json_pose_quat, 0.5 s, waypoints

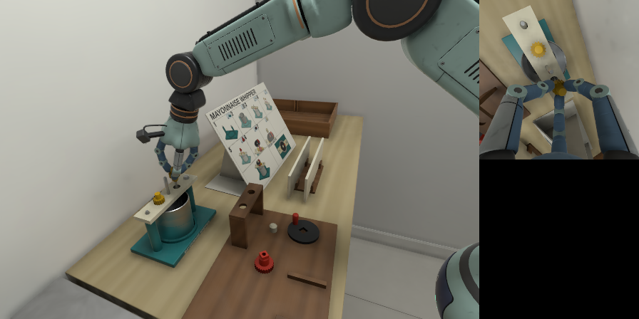R 655 210 174, 30 13 -95, 74 -66 15, 18, tips 0 -17 146, 15 9 145, -15 9 146. Base. Camera 170 538 498, 56 -68 -48, -79 -61 -6
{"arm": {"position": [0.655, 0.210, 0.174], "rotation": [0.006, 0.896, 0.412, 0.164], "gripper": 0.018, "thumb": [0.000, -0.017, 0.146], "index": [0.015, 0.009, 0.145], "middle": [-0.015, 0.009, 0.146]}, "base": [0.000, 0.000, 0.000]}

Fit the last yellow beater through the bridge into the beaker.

{"arm": {"position": [0.655, 0.210, 0.142], "gripper": 0.004, "thumb": [0.000, -0.015, 0.144], "index": [0.012, 0.007, 0.144], "middle": [-0.012, 0.008, 0.144]}}
